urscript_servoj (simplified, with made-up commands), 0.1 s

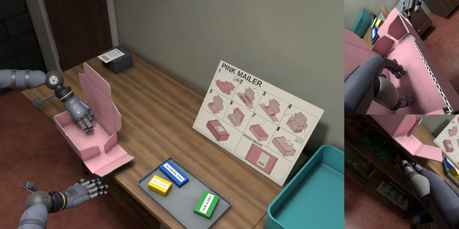R joints 5 57 -42 120 4 -54 62, 439 -254 726, 14 1 -99, 99 4 14, 30, tips 55 104 74, 26 144 97, 5 153 102, -18 145 98, -40 122 85. L joints 72 10 -85 45 110 -53 -78, 653 -13 799, 21 -5 -98, 9 100 -3, 46, tips 15 -16 125, 24 -78 126, 6 -77 125, -10 -40 66, -22 -39 60. Torso joints 656. Base. Camera 160 -929 1750, 55 49 -67, 66 -75 0
right: servoj([0.0823, 0.9914, -0.7384, 2.1024, 0.0669, -0.9394, 1.0865])
right: rq_move(176)
right: set_thumb([0.055, 0.104, 0.074])
right: set_index([0.026, 0.144, 0.097])
right: set_middle([0.005, 0.153, 0.102])
right: set_ring([-0.018, 0.145, 0.098])
right: set_little([-0.040, 0.122, 0.085])
left: servoj([1.2506, 0.1714, -1.4863, 0.7894, 1.9271, -0.9193, -1.3632])
left: rq_move(132)
left: set_thumb([0.015, -0.016, 0.125])
left: set_index([0.024, -0.078, 0.126])
left: set_middle([0.006, -0.077, 0.125])
left: set_ring([-0.010, -0.040, 0.066])
left: set_little([-0.022, -0.039, 0.060])
set_torso([0.656])
set_base([0.000, 0.000, 0.0000])

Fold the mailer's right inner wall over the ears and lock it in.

right: servoj([0.1373, 1.0347, -0.7487, 2.1347, 0.1368, -0.9560, 1.0722])
right: set_index([0.026, 0.143, 0.097])
right: set_middle([0.004, 0.153, 0.102])
right: set_little([-0.040, 0.123, 0.085])
left: servoj([1.2407, 0.1574, -1.4903, 0.7607, 1.9246, -0.9212, -1.3784])
left: rq_move(133)
left: set_thumb([0.017, -0.017, 0.125])
left: set_index([0.024, -0.080, 0.126])
left: set_little([-0.021, -0.038, 0.059])
set_torso([0.655])
set_base([0.000, 0.000, -0.0002])
